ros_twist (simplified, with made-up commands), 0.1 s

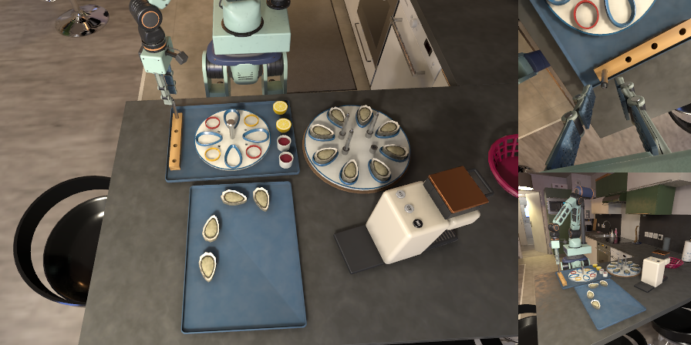R 325 -239 141, 0 0 -100, 98 -20 0, 36. Base. Camera 1168 11 973, -54 2 -84, 5 100 -1

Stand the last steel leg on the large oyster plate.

twist: {linear: {x: 0.000, y: 0.000, z: -0.098}, angular: {x: 0.00, y: 0.00, z: 0.00}}
gripper: {position: 0.036}
cmd_vel: {linear: {x: 0.000, y: 0.000}, angular: {z: 0.00}}
